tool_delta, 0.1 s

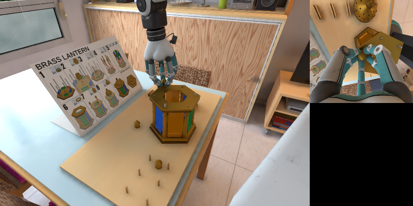R 26 301 564, 14 99 -4, -2 -3 -100, 23, tips 0 -18 147, 21 -6 147, 13 18 147, -11 15 147, -16 -5 147. Camera 488, -1 58 82, 100 1 0

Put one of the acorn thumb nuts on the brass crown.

R500500500500500500512t500493500i505498500m502503500r496505500l493498500
